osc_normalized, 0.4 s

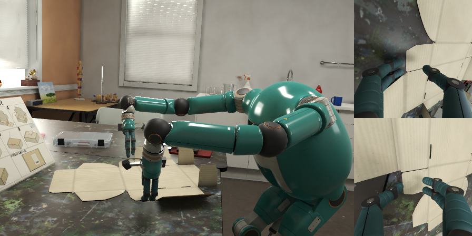R 654 -213 786, 0 46 -89, 0 89 46, 39, tips 0 -29 145, 12 28 146, -12 28 146. L 661 192 783, -1 -47 -88, -1 -88 47, 40, tips 0 29 145, 12 -28 147, -12 -28 147. Base. Camera 854 1056 1144, -30 -94 -15, -95 30 6

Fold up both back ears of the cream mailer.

[0.013, 0.014, -0.074, 0.000, 0.000, 0.000, 0.37, 0.000, 0.000, 0.000, 0.000, 0.000, 0.000, 0.000, 0.000, 0.000, 0.016, -0.023, -0.072, 0.000, 0.000, 0.000, 0.36, 0.000, 0.000, 0.000, 0.000, 0.000, 0.000, 0.000, 0.000, 0.000, 0.000, 0.000, 0.000]
